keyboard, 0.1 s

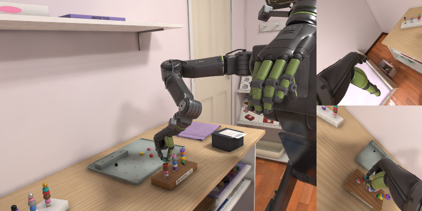R -3 401 871, -1 100 0, -86 -1 51, 3, tips 15 34 125, 16 58 126, 7 45 64, -10 42 58, -22 42 52. L 213 108 458, 0 100 0, 85 0 53, 96, tips 15 12 123, 21 -106 124, 4 -106 125, -13 -107 122, -28 -104 102. Base. Camera 511, -2 22 97, 100 7 0

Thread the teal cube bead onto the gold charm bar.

R> f3 x3
